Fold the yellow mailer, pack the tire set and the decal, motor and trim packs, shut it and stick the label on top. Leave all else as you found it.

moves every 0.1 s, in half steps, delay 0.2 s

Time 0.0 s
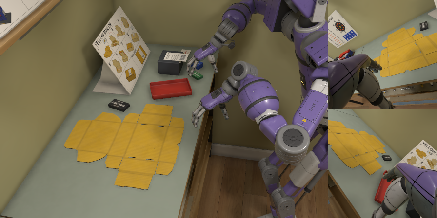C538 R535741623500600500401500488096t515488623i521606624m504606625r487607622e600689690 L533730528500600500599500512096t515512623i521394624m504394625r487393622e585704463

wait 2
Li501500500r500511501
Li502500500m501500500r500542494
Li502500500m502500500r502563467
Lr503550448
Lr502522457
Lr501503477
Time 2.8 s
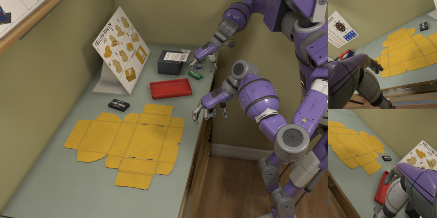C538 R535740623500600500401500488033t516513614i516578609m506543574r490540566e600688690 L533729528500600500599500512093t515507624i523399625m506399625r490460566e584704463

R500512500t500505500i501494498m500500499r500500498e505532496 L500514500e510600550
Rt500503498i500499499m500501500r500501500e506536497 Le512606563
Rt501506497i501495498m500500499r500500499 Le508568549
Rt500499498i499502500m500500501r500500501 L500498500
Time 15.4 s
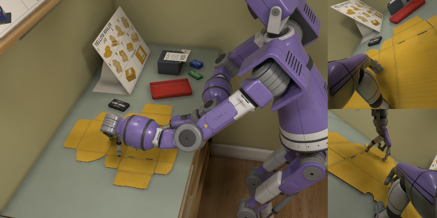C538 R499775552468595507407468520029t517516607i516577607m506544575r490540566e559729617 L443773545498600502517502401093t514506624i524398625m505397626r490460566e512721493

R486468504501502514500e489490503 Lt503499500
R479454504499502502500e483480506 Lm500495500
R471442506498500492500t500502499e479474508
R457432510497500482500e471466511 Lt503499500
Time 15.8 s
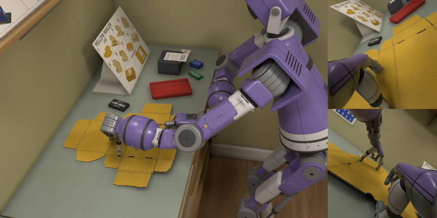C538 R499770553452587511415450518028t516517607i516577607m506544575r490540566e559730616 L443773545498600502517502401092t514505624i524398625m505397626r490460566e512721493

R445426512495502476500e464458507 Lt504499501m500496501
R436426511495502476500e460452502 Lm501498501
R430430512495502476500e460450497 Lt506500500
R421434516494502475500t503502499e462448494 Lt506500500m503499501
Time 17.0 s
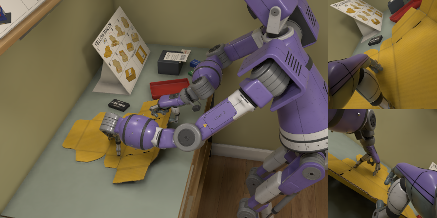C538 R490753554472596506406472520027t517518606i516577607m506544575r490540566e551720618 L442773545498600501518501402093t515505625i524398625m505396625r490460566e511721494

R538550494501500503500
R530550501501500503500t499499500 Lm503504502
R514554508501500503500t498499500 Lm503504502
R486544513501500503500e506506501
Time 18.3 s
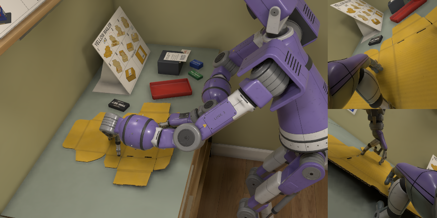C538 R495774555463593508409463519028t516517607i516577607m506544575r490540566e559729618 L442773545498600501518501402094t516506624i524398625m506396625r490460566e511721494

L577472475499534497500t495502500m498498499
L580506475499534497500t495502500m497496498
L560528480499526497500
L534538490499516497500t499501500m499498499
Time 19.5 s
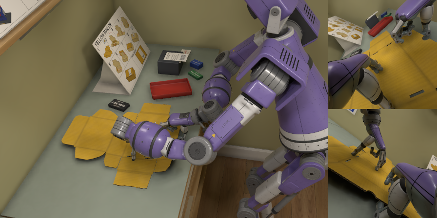C538 R495774555463593508409462519028t516517607i516577607m506544575r490540566e559728618 L460773539499600501491501400095t515509624i523398625m507399623r490460566e519725482

L501504498
L494482503492496498500t500499500m498498503
L464474514494486499500
L436476523496474500500m499500500
R496500502 L419492527498466499500t500501500m501501499
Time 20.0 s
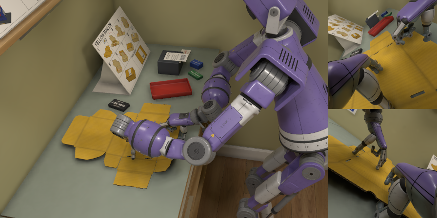C538 R495774555464593508409463519028t516517607i516577607m506544575r490540566e559729618 L460772539500600500491500400095t515508624i523398625m506397626r490460566e519725481

R493502505 L419504527499466502500
R490502508500498500500 L443522518499476502500m501501499
R490502508 L473536507499486502500
L490538501
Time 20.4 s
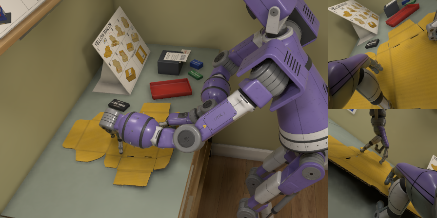C538 R494774556463593508409463519028t516517607i516577607m506544575r490540566e559728618 L443770545501600498515498401095t515508624i523398625m506398626r490460566e511720492

R497496501 L498534499m500499500
R490468501497498494500 L502534497
R479438504496500486500 Lm498497502
R469422505497500482500e465458508 Lm497496502
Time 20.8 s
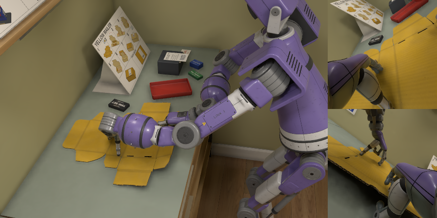C538 R493773557464593508409463518028t516517607i516577607m506544575r490540566e559728619 L441773546499600501518501402094t515509624i523398625m508401624r490460566e510720496

R462426506497500482500e461454503
R452426507497500485500e463454499 Lt501498501m496495503
R448432509499500486500e465456496 Lm496494503
R443432511498500487500e466454494
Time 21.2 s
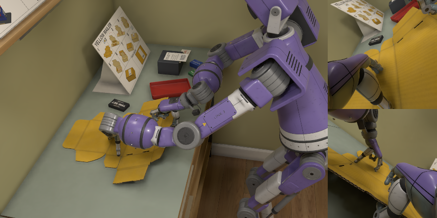C538 R488757558475597505405474519028t516517607i516577607m506544575r490540566e553720621 L441773546499600501518502402095t514509624i523398625m508401624r490460566e511720496

R448446509498500492500e475462492 Lm496493502
R485490503498500499500e496492500 Lm495493502
R529540494500500507500 Lm495493502
R552570491503500511500 Lt501498501m495492502
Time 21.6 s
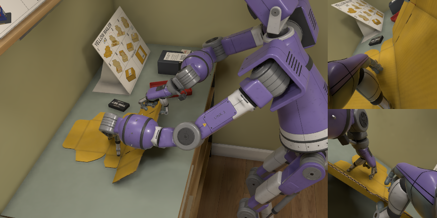C538 R478744560481598504404481519029t516517607i516577607m506544575r490540566e546711620 L441773546499600502518502402094t515509624i523398625m508400625r490460566e511720495

R549574492504500514500
R539578493503500515500e532542500 Lm495491501
R529576494503500515500e529536498
R523578497504500516500e529538494 Lm494490500
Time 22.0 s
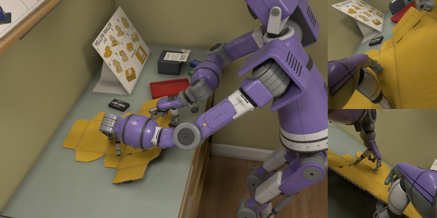C538 R489758557473596506406473519028t516517607i516577607m506544575r490540566e552719621 L441773546498600502518503402094t515508624i523398625m507400626r490460566e511720495

R518574497503500515500e528536491
R510546499501500510500 Lt502499500
hold
hold
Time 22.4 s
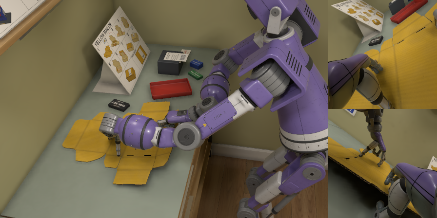C538 R494773556462592508410461518028t516517607i516577607m506544575r490540566e558727620 L441773546499600502518502402095t515508624i523398625m506398625r490460566e511721495

hold
R496502500 Lm496493501
L504526498491500495500t501498501
L512496495491502495500m497494501
L528466491491508495500m498495501
L556458484495522497500m499499500
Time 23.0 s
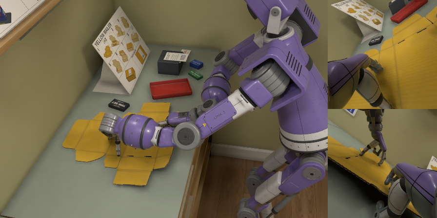C538 R494773556461592508410460518028t516517607i516577607m506544575r490540566e559728619 L441773546499600502518502402096t515508624i523398625m505396625r490460566e511720495

L581472473498534499500t499501500m503506500
L582504471499534497500m504507499
L564526477499528497500
L536538486499516497500t500501500
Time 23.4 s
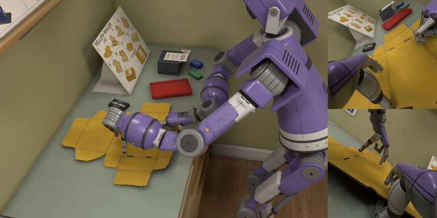C538 R493773557461592508410461518028t516517607i516577607m506544575r490540566e559728620 L452767542500600499504499400096t516507625i523398625m502393626r490460566e514722486

L514536496
L503534499
L501532498
L502532497
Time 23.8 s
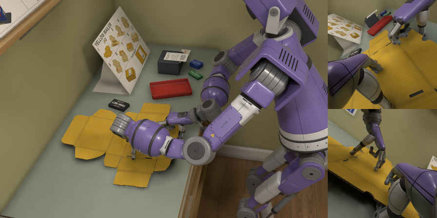C538 R493773557462592508410461518028t516517607i516577607m506544575r490540566e559728620 L460772539500600499491499400095t515508624i523398625m506399625r490460566e519725482

Lm499499502
Lt500499500m499499503
R497502501 Lm499498503
R495498501499500497500
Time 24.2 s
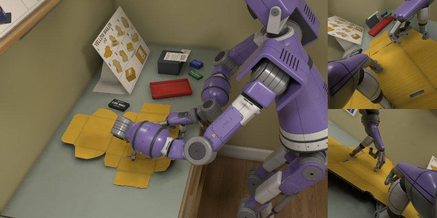C538 R494773557461592508410460518028t516517607i516577607m506544575r490540566e559728619 L460773539500600501491501400096t515509624i523398625m507399623r490460566e519726482

R478482510492500490500 L504530498t499498501m498498504
R459464518482500483500 Lt499497501
R443460522477498480500 Lm498497503
R431468520475498479500e478462522
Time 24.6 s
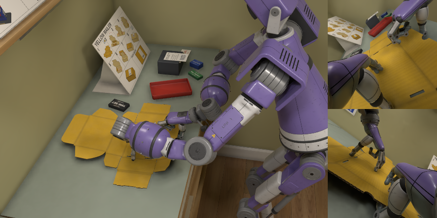C538 R493772557464593506409464519029t516517607i516577607m506544575r490540566e558727620 L460773539499600502491502400096t515510624i524398625m507399624r490460566e519726482

R425484517479498481500e476466509
R426500515485498486500e479474497
R438514515492500490500t500502499e484486488 Lm500497502
R449520512497500494500e486490485
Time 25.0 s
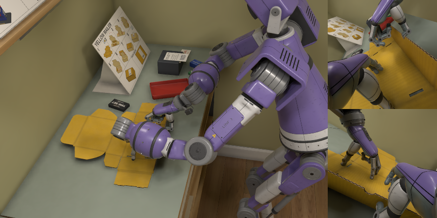C538 R481766560478597490404480522030t516515607i516577607m506544575r490540566e555720624 L460773539499600503491502400095t515508624i524398625m505399625r490460566e519726482

R465516508t500503499
R486506504 Lm501497502
R513494501500500500500t500503499
R540488495t500503499
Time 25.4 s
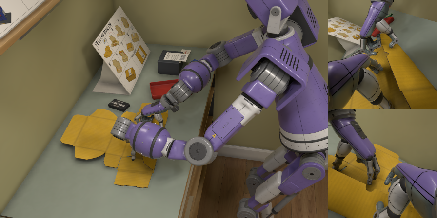C538 R473769561483598486403487522029t516516607i516577607m506544575r490540566e552718622 L460773539499600503491503400095t515508624i524398625m505398626r490460566e519726482

R559492490t499502499 Lm501497501
R560500489e518514517
R539504493
Rt500499500
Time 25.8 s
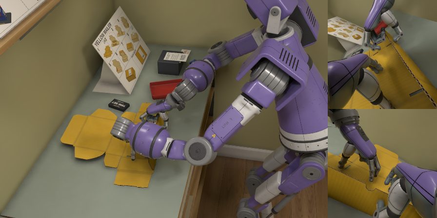C538 R478766560483598486403487522027t516518606i516577607m506544575r490540566e554720625 L460773539499600503491503400095t516508624i524398625m506398626r490460566e519726482

Rt500498501
hold
hold
hold
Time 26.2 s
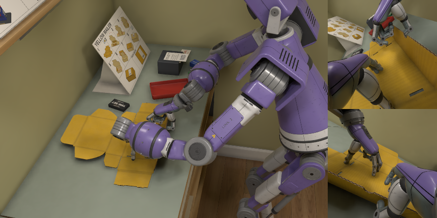C538 R486767559483598486403486522027t516518606i516577607m506544575r490540566e556721626 L460773539499600502492502400095t515508624i524398625m506398625r490460566e519726482

R496502500
hold
R495502501
Lt498499500
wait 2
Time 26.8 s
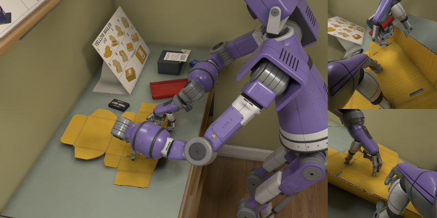C538 R485767559483598486403487522028t516517607i516577607m506544575r490540566e556721626 L460773539499600502492502400095t515508624i524398625m506398625r490460566e519726482

R500462504
R505426515501498498500
R513430545505492496500t501500499e500458551 Lm501497502
R522468578510488492500e519458574 L507530500
R524486597511486490500e535460583 L515518506490504497500
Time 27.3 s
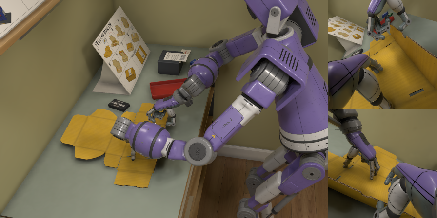C538 R486761560483598486403486522028t516517607i516577607m506544575r490540566e555718628 L460773539499600502492502400095t515508624i524398625m506398625r490460566e519726482

R526494598510484487500t499500500 L527508513490506497500
R526494598512484488500 L548504521e514506485
R527494597511484490500 L564504521492506498500t501500500
R529494598511484490500 L575506518495508497500t501501500m502498500
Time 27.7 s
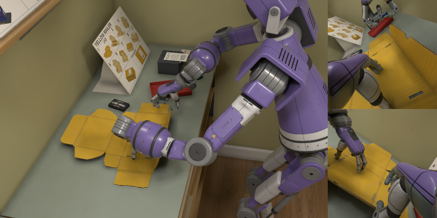C538 R492754578491599492401492511028t517517606i516577607m506544575r490540566e561710644 L462772540500600501491501400094t514508624i524398625m505398626r490460566e520726481

R527496592511484490500e553458556 L577506515m502500499
R517500558 L572506507497504498500m502501499
L564506498m502502499
R500502500 L560506493m501502500
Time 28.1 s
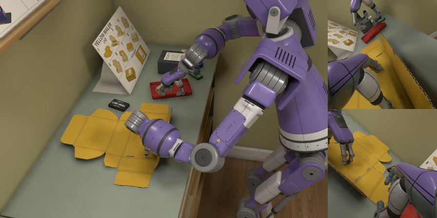C538 R498753599498600499400498499028t516517606i516577607m506544575r490540566e573702658 L476772544500600499487499401096t514508624i524398625m506395626r490460566e526729476

R498500499501500498500 L559504490m501503500
L560504489m500503500
L557504489m499503500
R500502500 L560504489i502500500
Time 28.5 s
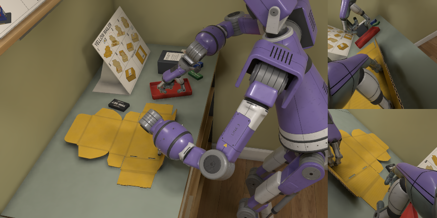C538 R499753601500600500400500498028t516517606i516577607m506544575r490540566e574701659 L488772543500600499486499401096t514508624i522398625m508396625r490460566e533730469

L552498491i502500501
L523462497i503500501m499501501
L485424503
L454414503499492497500i500501500
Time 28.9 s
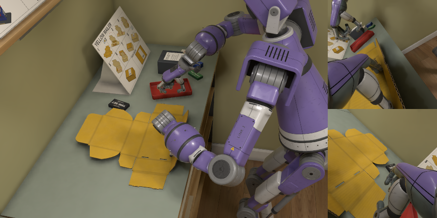C538 R499753601500600500400500498028t516517606i516577607m506544575r490540566e574701659 L499772541500600498486498401095t514508624i523398625m507399625r490460566e539729462

L438426499498480496500i499500500m500499500
L423460492495466493500
L412490488493456492500
L407508485493450492500
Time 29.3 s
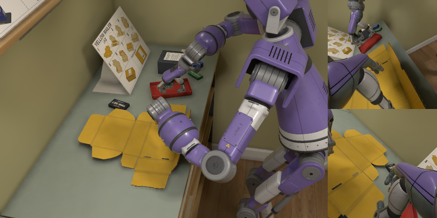C538 R499753602500600500400500498028t516517606i516577607m506544575r490540566e574701659 L492756541502600497493497400093t514508624i524401626m506399626r490460566e531725464

L405510484494448494500
L405512484494446494500
L405512484492446493500
L406512482492448493500
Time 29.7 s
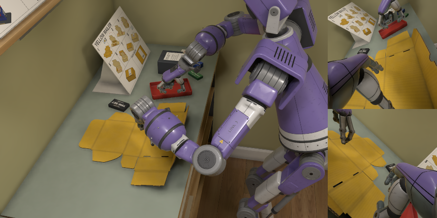C538 R499753601500600500400500498028t516517606i516577607m506544575r490540566e574701659 L475756539509599495522493403095t514508624i524399626m506398626r490460566e525724469

L406510482492448493500
L404512481492446493500
L406512482491448495500
L404512481491448495500
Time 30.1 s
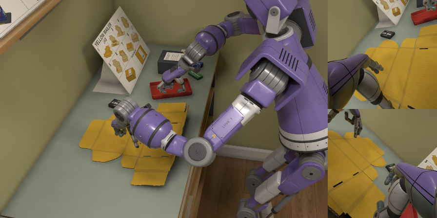C538 R499753601500600500400500498028t516517606i516577607m506544575r490540566e574701659 L453758535518598495561485422095t514508624i524399626m506398626r490460566e517721478

L404512481493448496500
L408512483493450496500
L414510485493452496500
L440506488493466496500
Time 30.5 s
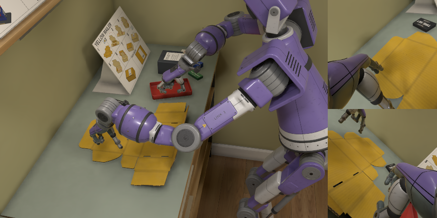C538 R499753601500600500400500498028t516517606i516577607m506544575r490540566e574701659 L436760532525597498581478446095t514508624i524399626m506398626r490460566e509715490

L473504496496484500500
L494504499
hold
hold
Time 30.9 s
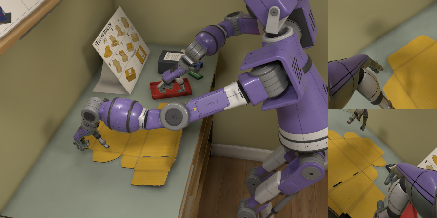C538 R499753602500600500400500498028t516517606i516577607m506544575r490540566e574701659 L422761530529596502592473472095t514508624i524399626m506398626r490460566e501705503

hold
hold
R502500501
hold
L500502500
